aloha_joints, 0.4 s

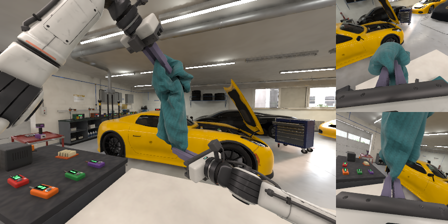R joints 87 16 -81 89 25 -17 54, 602 186 393, 54 84 0, 84 -53 11, 4. L joints 143 28 -76 52 91 -90 15, 559 214 719, 83 -23 -50, -26 -96 0, 15. Torso joints 343. Base. Head 23 3. Camera 154 36 580, 92 39 -5, 39 -92 0
[2.491, 0.488, -1.329, 0.903, 1.588, -1.572, 0.269, 0.11, 1.516, 0.281, -1.413, 1.550, 0.445, -0.296, 0.946, 0.03, 0.343, 0.000, 0.000, 0.000, 0.400, 0.052]

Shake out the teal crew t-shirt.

[2.474, 0.526, -1.318, 0.898, 1.604, -1.583, 0.215, 0.06, 1.727, 0.374, -1.560, 1.618, 0.438, -0.279, 0.892, 0.01, 0.342, 0.000, 0.000, 0.000, 0.399, 0.053]
